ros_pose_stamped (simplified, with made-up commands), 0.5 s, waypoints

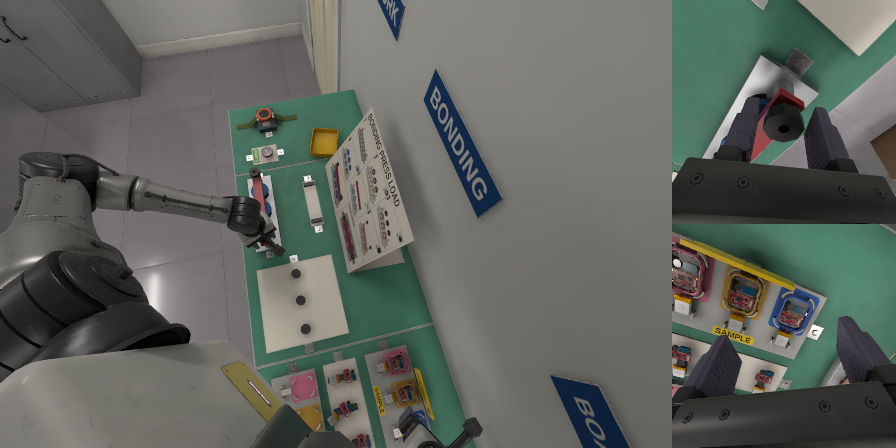R 160 -264 117, 18 -6 -98, -7 -100 5, 94. L 248 371 78, 0 0 -100, -98 21 0, 46. Base. Head 41 69. Camera 202 37 844, 27 24 -93, 65 -76 0
right_pose: {position: {x: 0.1599, y: -0.2645, z: 0.1169}, orientation: {x: 0.995, y: -0.031, z: 0.089, w: 0.028}}
right_gripper: {position: 0.0940}
left_pose: {position: {x: 0.2478, y: 0.3713, z: 0.0776}, orientation: {x: 0.628, y: -0.778, z: 0.001, w: 0.002}}
left_gripper: {position: 0.0464}
base: {forward: 0.0000, left: 0.0000, turn_left: 0.000}
head: {pan: 0.713, tilt: 1.199}

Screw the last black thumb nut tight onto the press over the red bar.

right_pose: {position: {x: 0.1598, y: -0.2641, z: 0.1169}, orientation: {x: 0.995, y: -0.031, z: 0.089, w: 0.028}}
left_pose: {position: {x: 0.2482, y: 0.3712, z: 0.0778}, orientation: {x: 0.941, y: -0.337, z: -0.002, w: 0.000}}
